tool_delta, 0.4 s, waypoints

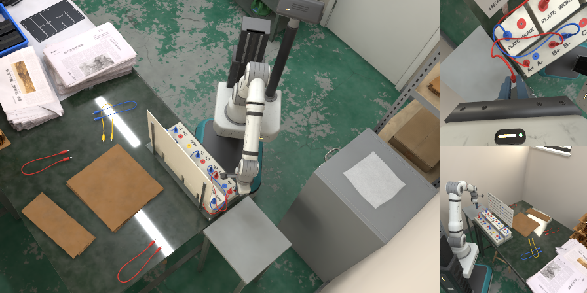R 257 1719 753, -6 100 -1, -15 0 99, 11. Base. Camera 1888, 9 87 49, 99 -10 0

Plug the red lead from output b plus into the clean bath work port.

R568520494500554498489 B500500500
